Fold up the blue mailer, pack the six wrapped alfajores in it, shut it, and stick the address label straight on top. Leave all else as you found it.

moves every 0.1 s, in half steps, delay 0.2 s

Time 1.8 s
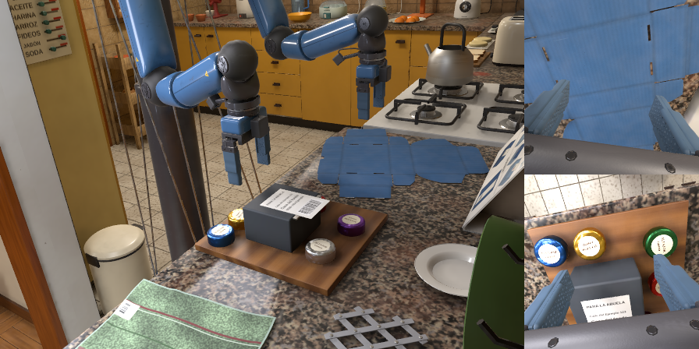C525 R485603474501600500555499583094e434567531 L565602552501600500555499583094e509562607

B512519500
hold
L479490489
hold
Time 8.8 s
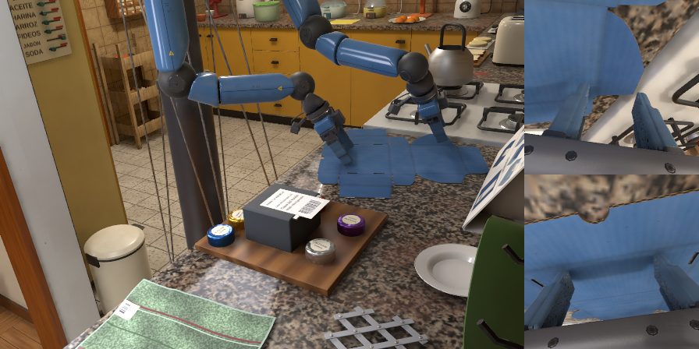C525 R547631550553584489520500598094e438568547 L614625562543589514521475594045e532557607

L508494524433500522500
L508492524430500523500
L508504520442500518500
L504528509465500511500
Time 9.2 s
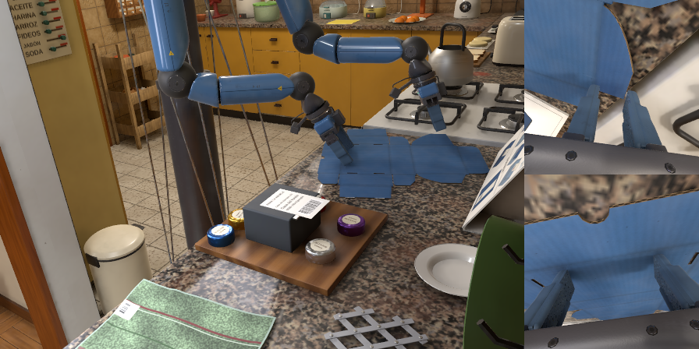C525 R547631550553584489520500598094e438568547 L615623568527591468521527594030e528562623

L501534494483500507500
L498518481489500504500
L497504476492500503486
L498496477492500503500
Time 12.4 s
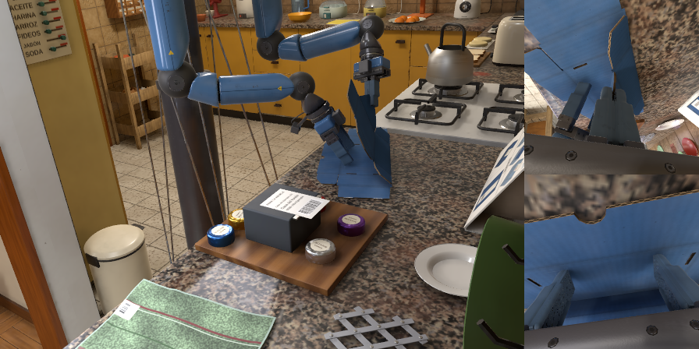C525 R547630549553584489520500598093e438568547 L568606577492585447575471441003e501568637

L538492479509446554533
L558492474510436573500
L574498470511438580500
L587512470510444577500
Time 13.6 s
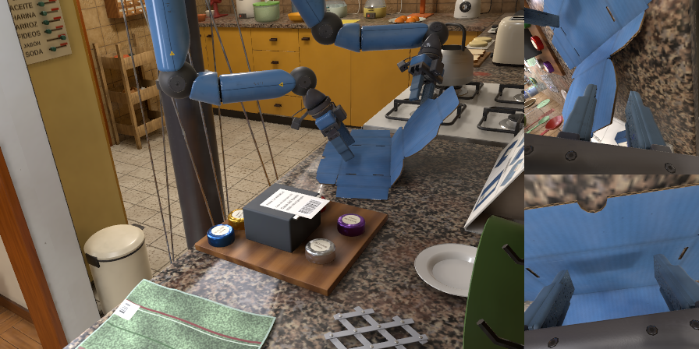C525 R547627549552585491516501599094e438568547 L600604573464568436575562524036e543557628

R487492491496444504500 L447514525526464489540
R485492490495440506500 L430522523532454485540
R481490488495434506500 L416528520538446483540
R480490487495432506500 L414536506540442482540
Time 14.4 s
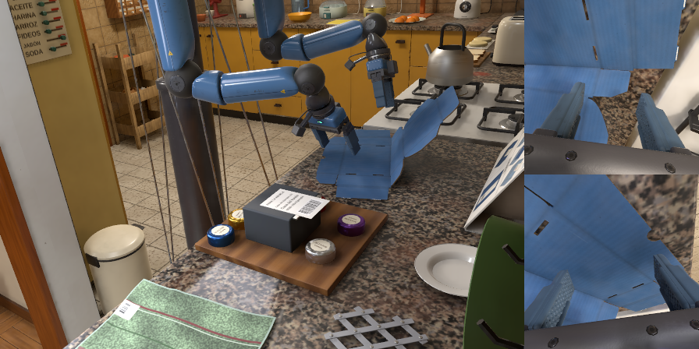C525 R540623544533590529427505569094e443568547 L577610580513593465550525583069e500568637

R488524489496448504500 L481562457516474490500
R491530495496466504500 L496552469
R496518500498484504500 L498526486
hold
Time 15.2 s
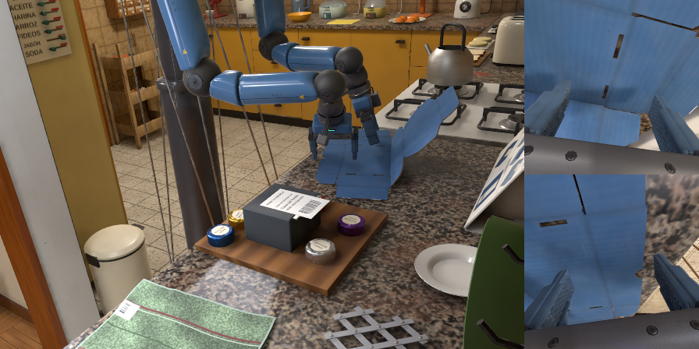C525 R536627541509593537402502521094e454567543 L569626569530595494521500598092e501568636

R500500500
L498498499
hold
hold
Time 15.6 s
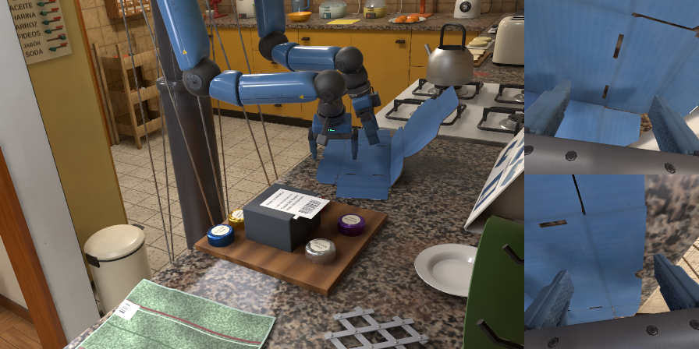C525 R536627541509593537402501521094e454567543 L569627569530595494521500598092e501568636

hold
R497514496500504500500 L505516491500506500500
R498528495500510500496 L508528484500510500500
R499528497 L506526488500508500500
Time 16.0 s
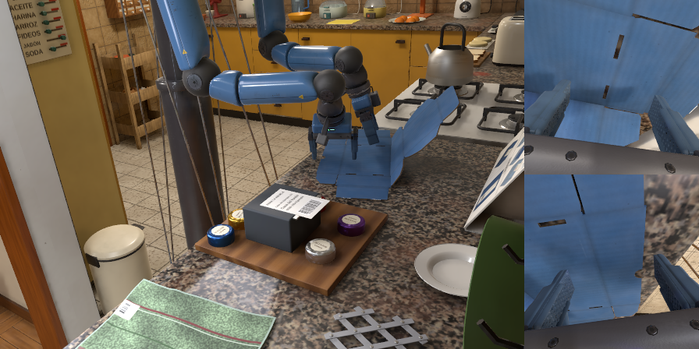C525 R536627541509593536402502521094e454567543 L568626569530595494521500598092e501568636

R500520500 L503520495
R500510500 L502518501
R499510502 L502518501
R496516503501500503496
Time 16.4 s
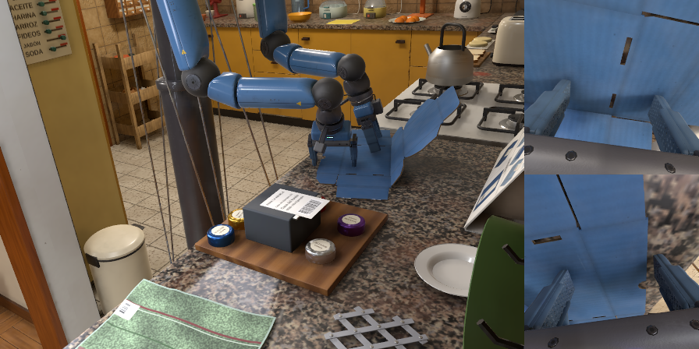C525 R536631540511593536403502525094e453567544 L570631566530595492526500597092e503568634

R498522504502500505500
R498518504503500515496
R498512504506500528500
R496510503511500537496
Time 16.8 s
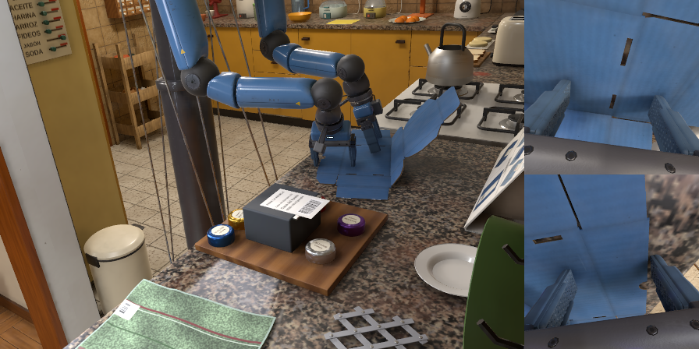C525 R536632540512593536403503525087e454567543 L570632566531595492526500597092e503568633

R496508503513500540500
R496508503512500542496
R496508503511500544500
R496508503513500545496
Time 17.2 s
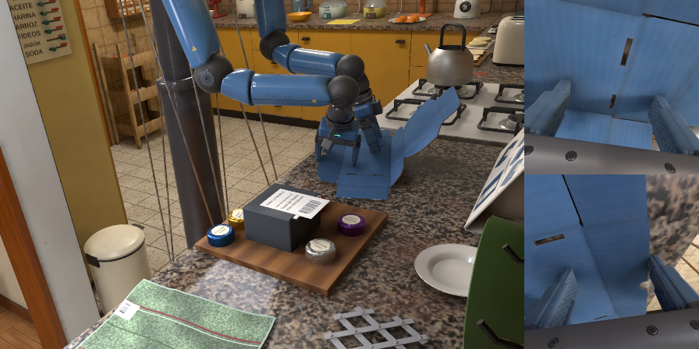C525 R537630540495591540405484525083e465564540 L570632566531595492526500597092e503568633

R499508502513500545500
R499508502511500544496
R499508502510500541500
R495502502509500531500
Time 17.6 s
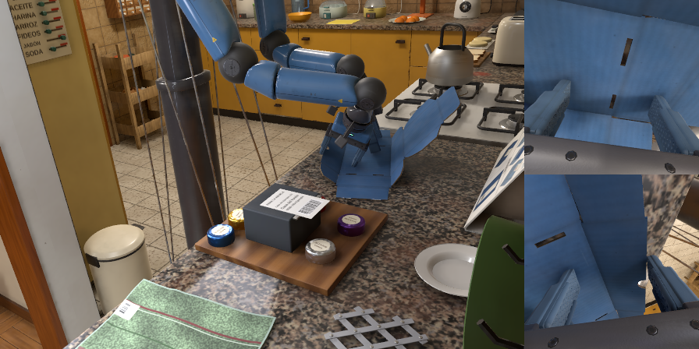C525 R538627540476585546411462524080e481558535 L570632566531595492526500597092e503568633

R489494504504500518505
R489494504
R489498504
hold
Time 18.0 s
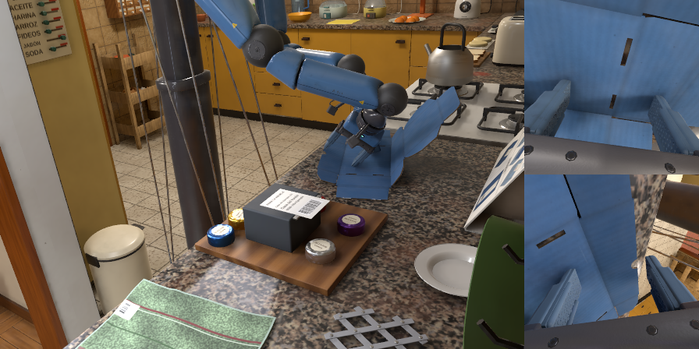C525 R539625540458576550421442521077e494549531 L570632566530595492526500597092e503568634

R500500500
hold
hold
R498504499495500488464 L502518501
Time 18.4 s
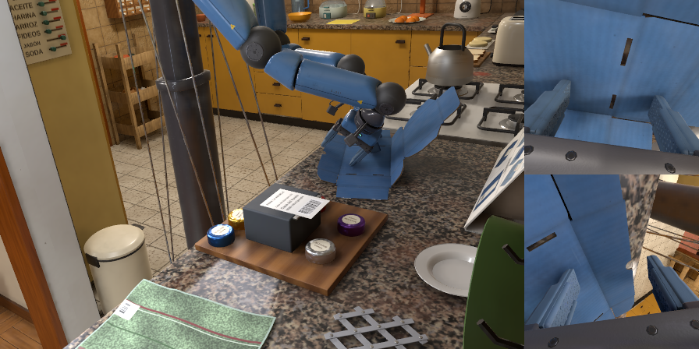C525 R538624540457575550422441521080e493550532 L570632566530595492526500597092e503568633

R495506502491500473500
R492506503489500468500
R493504501489500465500
R490504502486498457500
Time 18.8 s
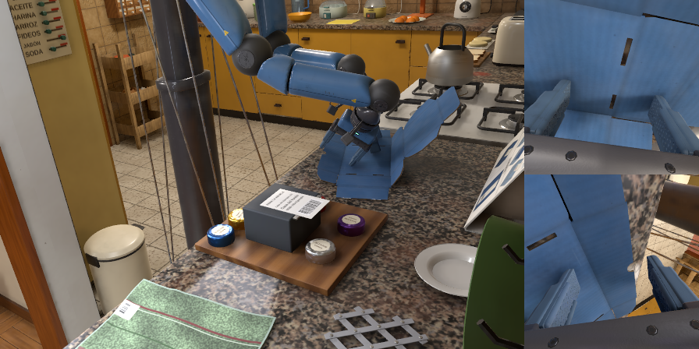C525 R537625540464580548417450523077e485556534 L570632566530595492526500597092e503568634

R489504504484498447500
R487502503481500441500
R486500502478500437500
R485498503479500435500
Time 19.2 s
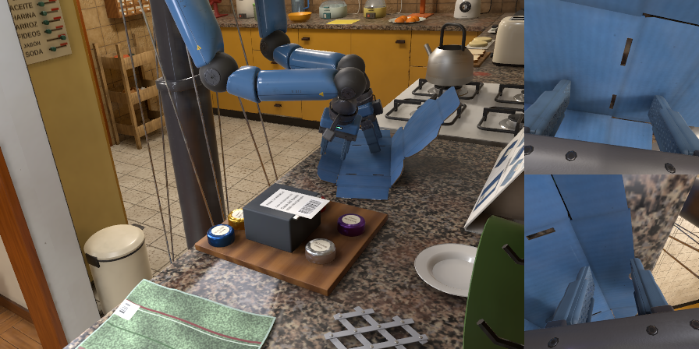C525 R534625541493592538405482526044e462565541 L570632566530595492526500597092e503568633

R487496504479500435500
R490506502483500449500
R496522500489500468500
R508518497495500484500
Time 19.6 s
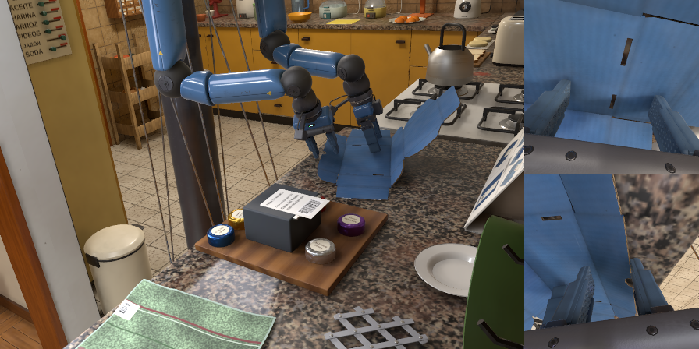C525 R530624542538590523409532525044e432568550 L570632566530595492526500597092e503568633

R519504494
R526488493501500503500
R526476493
R534468490501500507500
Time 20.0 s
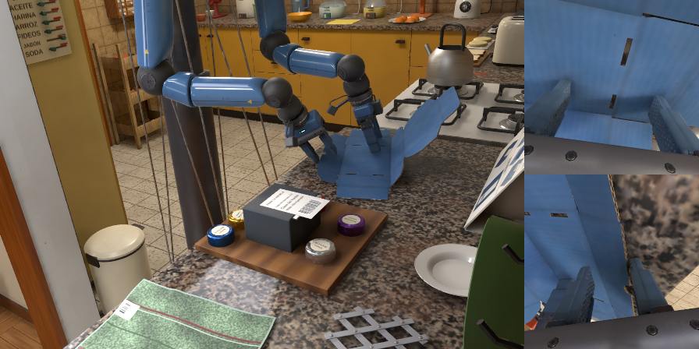C525 R531626542552584518415548522044e425567552 L570632566530595492526500597092e503568633

R541470490504502511500
R549478487505502516500
R554488487506500519500
R555498485505500521500
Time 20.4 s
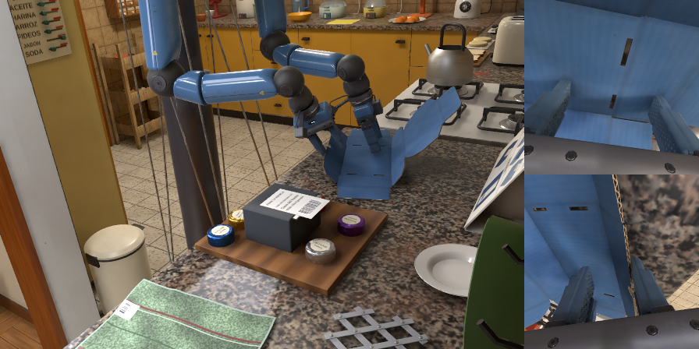C525 R535621540547586519413543523045e433568550 L570632566531595492525500597092e503568633

R553508484507502522500
R550516485507500522500
R545524487505500521500
R531522491503500517500
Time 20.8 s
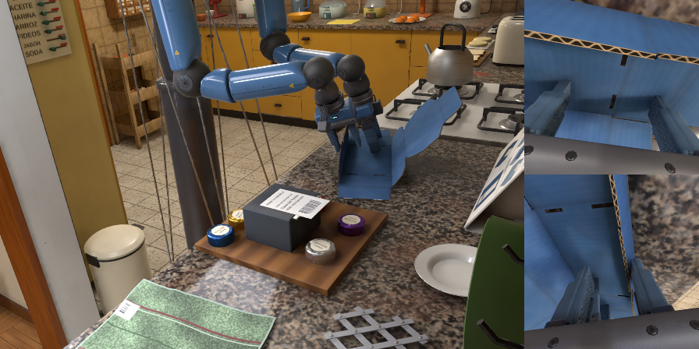C525 R546619538532592524407527525044e451568545 L570632566531595492525500597092e503568633

R516516495502500510500
R509510496
hold
R491494500498500495500 L501512503
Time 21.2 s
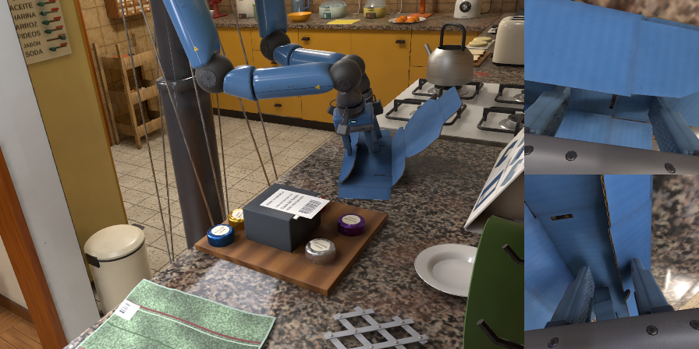C525 R552623536521594526404514525044e463565541 L570632566530595492525500597092e503568633

R475482505497500492482 L501504503
R448494514501500503500 L501490503
R427514521504500518460 L501476503
R440516517504500518460 L500476500
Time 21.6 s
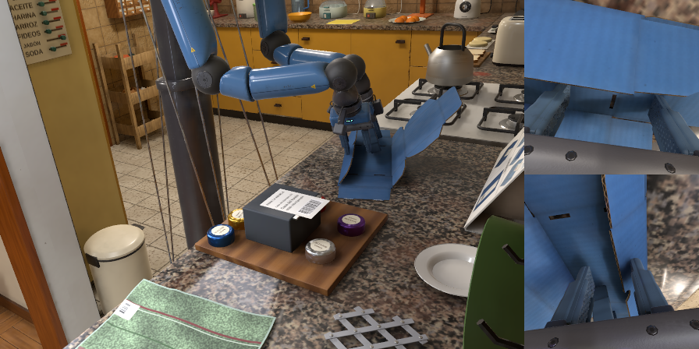C525 R550621536524594526405517525044e459566542 L570631566530595492525500597092e503568633

R474506507503500508460
hold
hold
hold
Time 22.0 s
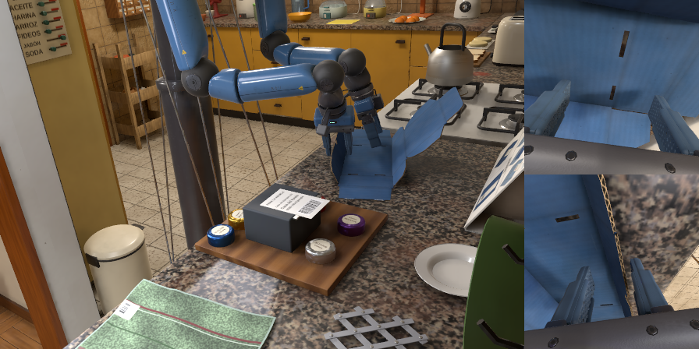C525 R539623539515595528404507526044e453567544 L570628567530595492526500597092e503568634

R500500500500500500467
hold
R497502501
hold
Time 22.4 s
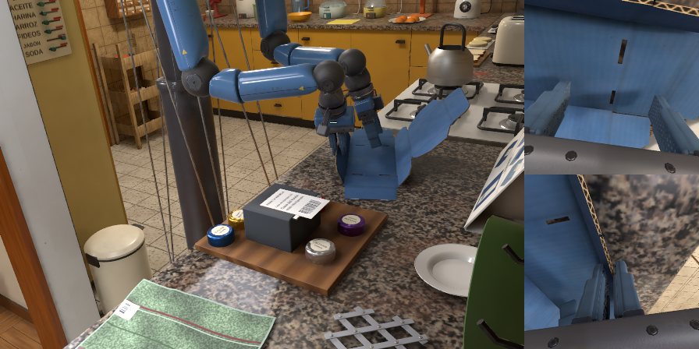C525 R539623539515595528404507526007e453567544 L570628566530595492526500597092e503568634

hold
R492504498499504502500 L499500493500504500500
R486504497499510502500 L497498485500510500500
R482504500499520502500 L497496479500518500500
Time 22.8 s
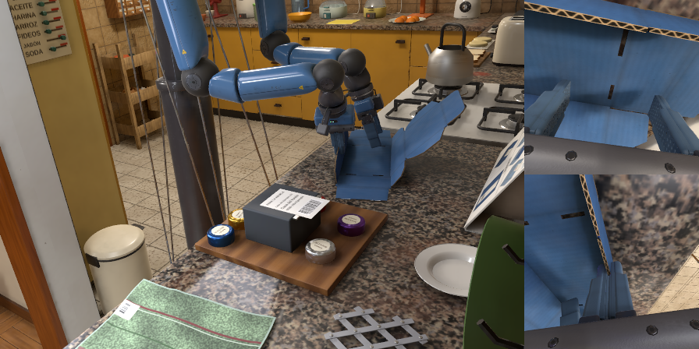C525 R539623539515595528404508526002e453567544 L570628567530595492526500597092e503568634

R480504503499526502500 L502498474500524500500
R480506508499530502500 L506500474500528500500
R485506512501530503500 L508500479500528500500
R493506514501524503500 L509500487500524500500
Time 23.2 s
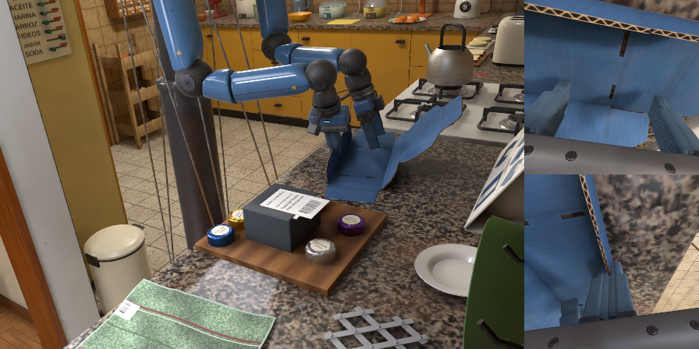C525 R536623539519595526408508538002e448568545 L570627562529595488538500592092e504568632

R499506515501518503500 L510500494500518500500
R498506513 L508508497
R497506505500504500520 L504518500500502500500
L500522500
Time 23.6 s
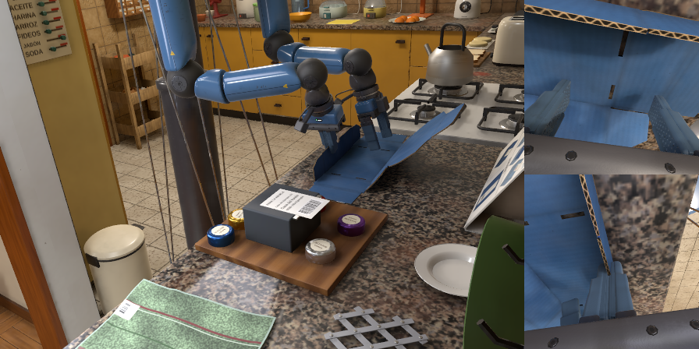C525 R534623542522595523415508552002e443568547 L571627559526595484553500585092e506568630

R497502501501502503500 L500520500
R491478500504506502500 L500516500
R485446499508514502488 L503516499
R474448489517534502500 L503518499
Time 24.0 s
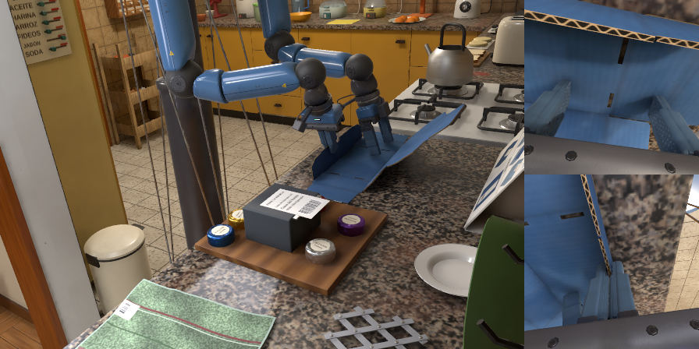C525 R534623543523595522417507555012e443568547 L572631559526595483555500584092e506568630

R464472477527554500500
R460492468533566501500
R460504464533568501500 L502518501
R460508464533568501500
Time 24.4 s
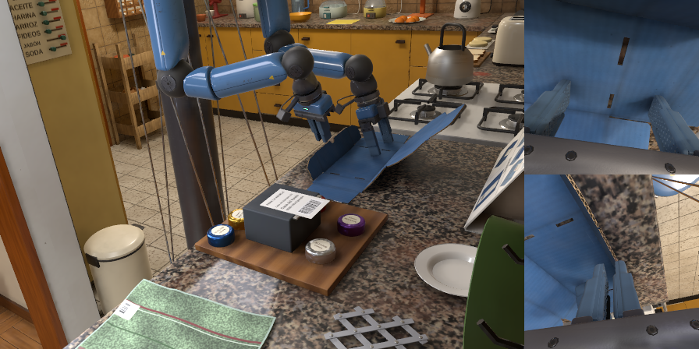C525 R528613541529592527433500574004e436568549 L572632559526595483555500584092e507568630

R460508464534568499500
R463510463532566498500
R463514463531566500500
R472526468531568500500
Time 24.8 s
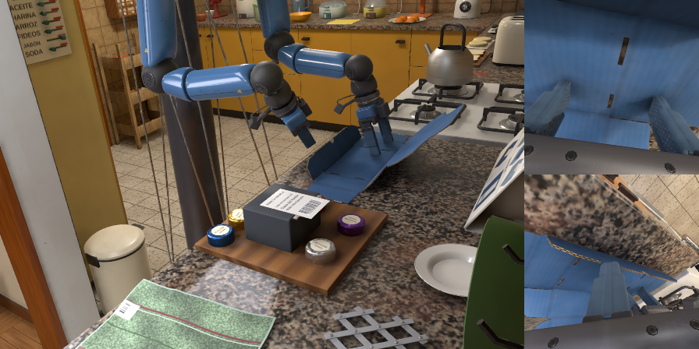C525 R519614534542585531472480594000e425566557 L572632559526595483555500584092e506568630

R482542473531566500500
R494554481524550501500
R503556490514528503500
R504538496506512501500
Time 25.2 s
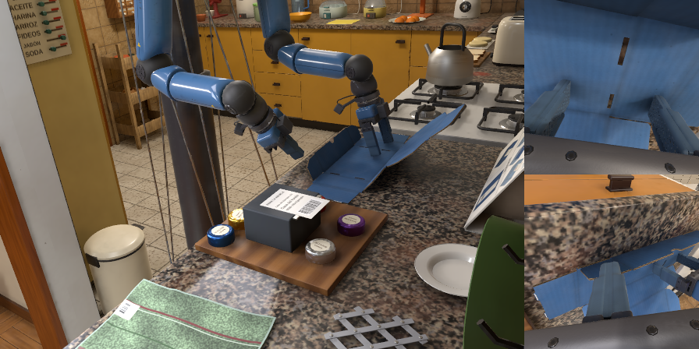C525 R511620526559577524525454585000e421564567 L572632559526595483555500584092e506568630

R504516497500504500500
hold
hold
hold
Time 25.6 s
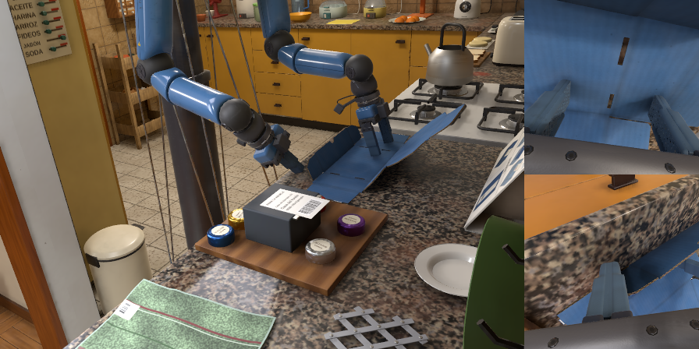C525 R511628525562575521537448577000e421564568 L572632559526595483555500584092e506568630

hold
R505500498
R508500497
hold
hold
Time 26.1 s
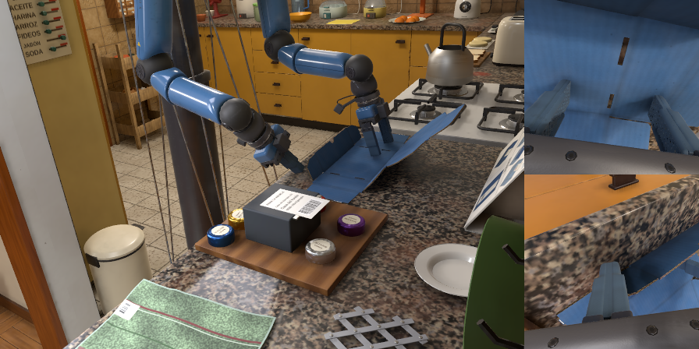C525 R511628525562576521537449578000e421564567 L572632559526595483555500584092e506568630

R504504496
R511508488497502496500
R522510480496502494500
R536502473496500500500
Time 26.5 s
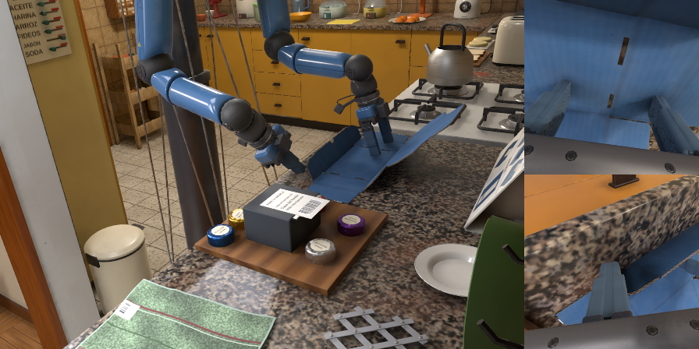C525 R512628524562575520537449578000e421564567 L572632559526595483555500584092e506568630

R549492469496500507500
R557486480496500512500
R559484494495500513500
R555486510496500512500
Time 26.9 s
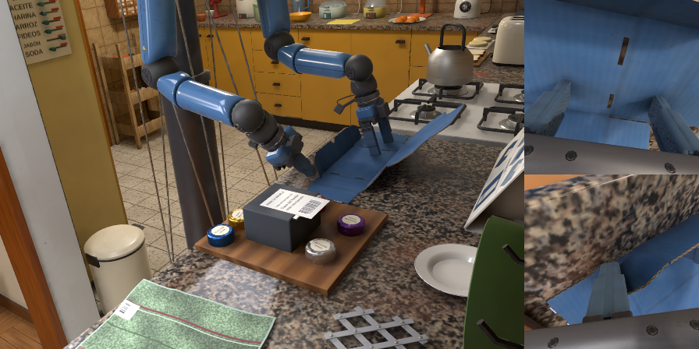C525 R520628519561577518538452579000e425566562 L572632559526595483555500584092e506568630

R554488523496502512500
R545492527496502512500
R536494527495500511500
R526500533496500512500
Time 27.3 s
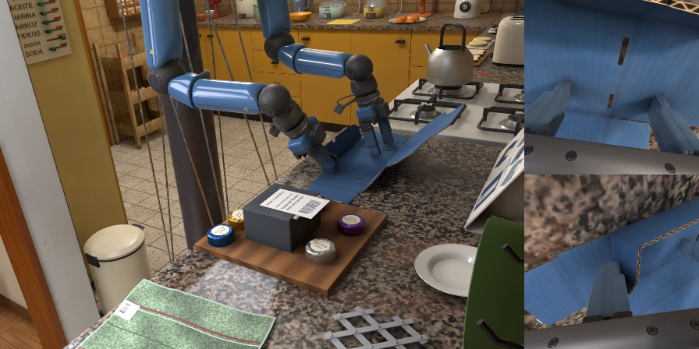C525 R532625523554583514543458580000e431567554 L572632559526595483555500584092e506568630

R519506541496500512500
R505514547496500512500
R496516547497500510500
R496512529499500506500
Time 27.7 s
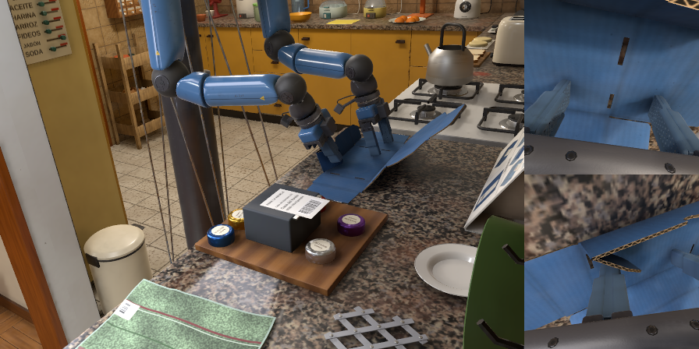C525 R536625531546588511546466582000e434568550 L572632559526595483555500584092e506568630

R500506509
hold
R503500495
R507494472503498495500
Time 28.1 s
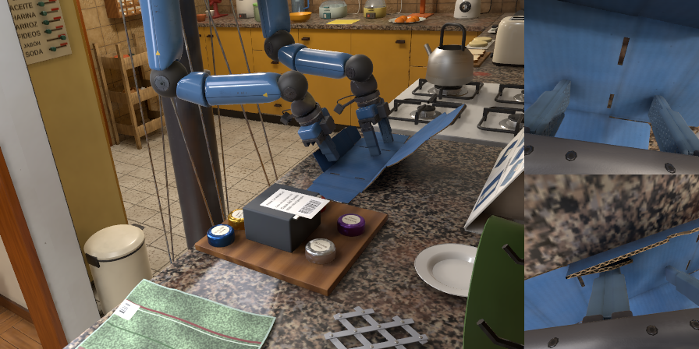C525 R535627536543590510547468582000e433568550 L572632559526595483555500584092e506568630

R511486447505498489500
R499488441506500488500
R483496444505500487500
R468504452504500488500
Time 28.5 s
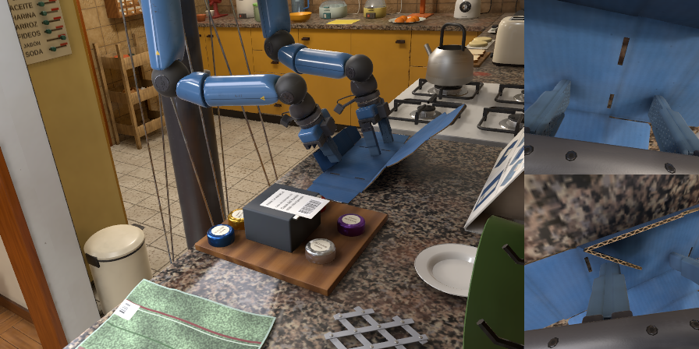C525 R536624529548587513545463582000e434568550 L572632559526595483555500584092e506568630

R468508457505500489500
R498512447512498495500
R533514434521494502500
R559514420529490506500
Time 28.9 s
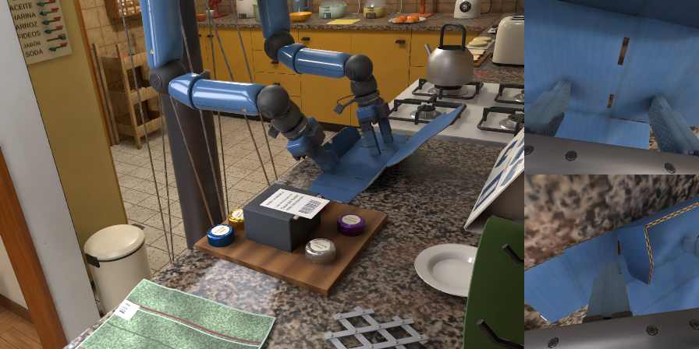C525 R529625519555582517541456580000e431568554 L572632559526595483555500584092e506568630

R565512412530490506500
R560510416526492506500
R558508426521494504500
R559506436514496503500
